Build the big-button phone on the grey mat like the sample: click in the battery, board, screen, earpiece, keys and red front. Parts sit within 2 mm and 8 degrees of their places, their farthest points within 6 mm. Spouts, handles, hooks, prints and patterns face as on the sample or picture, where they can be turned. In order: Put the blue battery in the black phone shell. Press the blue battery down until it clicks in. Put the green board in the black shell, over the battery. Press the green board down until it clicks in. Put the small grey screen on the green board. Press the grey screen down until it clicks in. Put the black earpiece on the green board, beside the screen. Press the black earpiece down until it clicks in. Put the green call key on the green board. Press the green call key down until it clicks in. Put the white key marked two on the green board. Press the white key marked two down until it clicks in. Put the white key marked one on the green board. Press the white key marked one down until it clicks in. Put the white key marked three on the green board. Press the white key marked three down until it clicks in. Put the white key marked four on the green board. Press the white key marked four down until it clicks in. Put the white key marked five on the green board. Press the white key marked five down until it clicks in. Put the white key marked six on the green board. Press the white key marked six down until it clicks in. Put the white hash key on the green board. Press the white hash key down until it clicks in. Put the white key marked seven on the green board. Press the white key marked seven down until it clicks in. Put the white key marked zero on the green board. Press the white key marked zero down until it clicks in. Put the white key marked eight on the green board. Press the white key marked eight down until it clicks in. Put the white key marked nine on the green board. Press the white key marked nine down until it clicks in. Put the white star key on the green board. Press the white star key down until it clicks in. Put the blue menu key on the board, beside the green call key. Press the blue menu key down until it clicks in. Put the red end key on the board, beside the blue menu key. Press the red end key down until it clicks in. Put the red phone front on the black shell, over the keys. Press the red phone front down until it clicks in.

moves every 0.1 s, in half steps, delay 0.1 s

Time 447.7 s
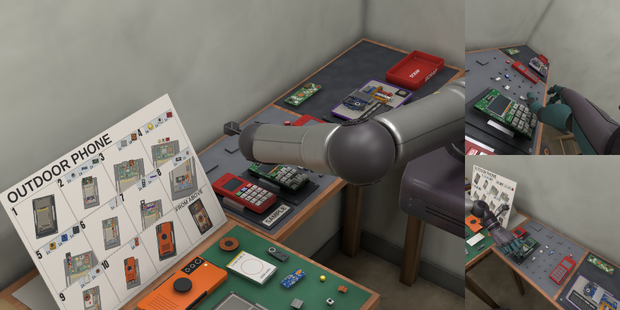C535 R531753587516597520563474573033t568575593i521631608m503616625r485587622l473561601e545668486

Rt491512492i501499502m501507494r500515489l496525485
Rt497494505i494479518m499479513r500495504l500506495
Rt495477513i491448529m499431515r502455516l503480513
Rt484463513i492421522m501403482r505413496l510442512
Rt472455503i497433509m503423454r506415459l517424482
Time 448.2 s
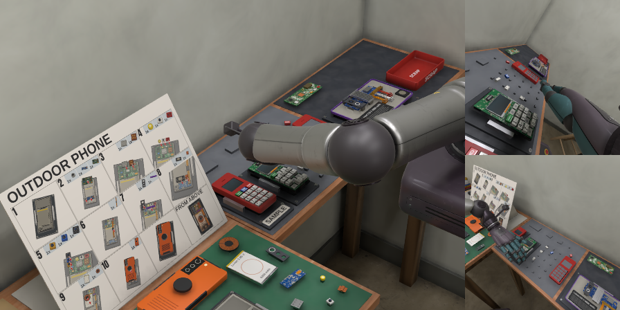C535 R531752587516597520563474573010t556595581i520620617m503620623r484624613l460615592e545668486

Rt472463494i500460499m503465454r505450451l514443459
Rt481476496i501487498l510478461
R503498500t492490496i500496499m500499493
Rt496498498i500496499r500500494l501500495
R500504497t497498498i500494498
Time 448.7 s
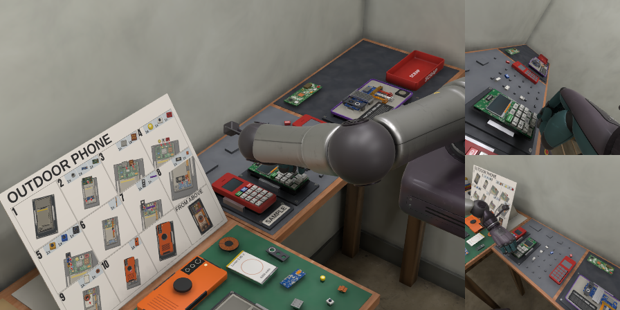C535 R531752587516597520563474573000t524546582i517553626m506543575r490539571l477539561e545668486

R496516495r500501496
R495524494
R498526496
R500524497
R501524498i500501500
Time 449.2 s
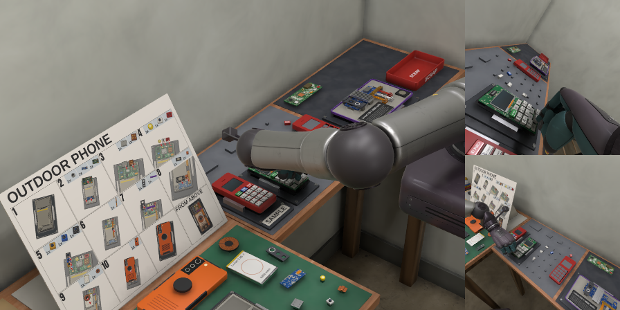C535 R530756586517597520563474573000t521544580i517547624m506543574r490540566l478539560e545671486

R501526498498500499500
R500526500i500502501
Ri499504501
Ri499503501
Ri500501500
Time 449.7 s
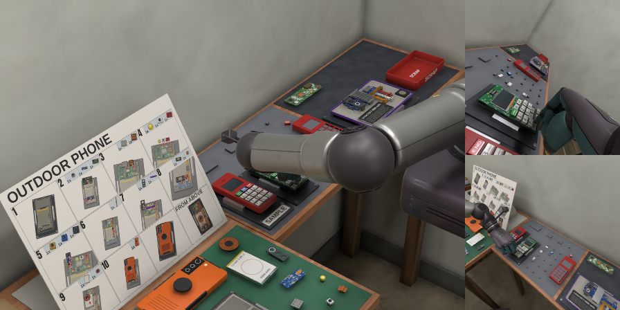C535 R530756586517596521563473573000t521544580i517548624m506543574r490540566l478539560e545671486

Ri500502501
R502516501
R502504501i500502501e500500500
R502496501i500501500e504498495
R503490502
R505484506487500510500
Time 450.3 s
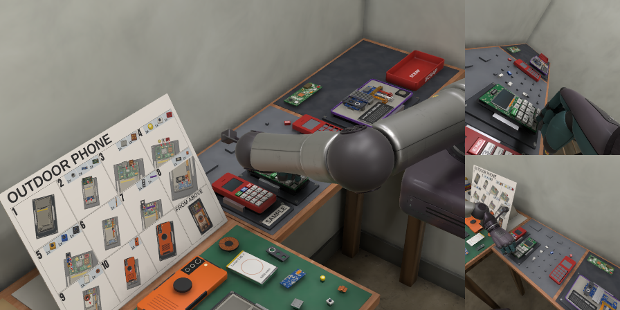C535 R530756586517596520563474573000t521544580i517548625m506543574r490540566l478539560e545671486

R513480513467500530500i500499500
R515482517460500535500i500499500
R513486513472500526500
hold
hold
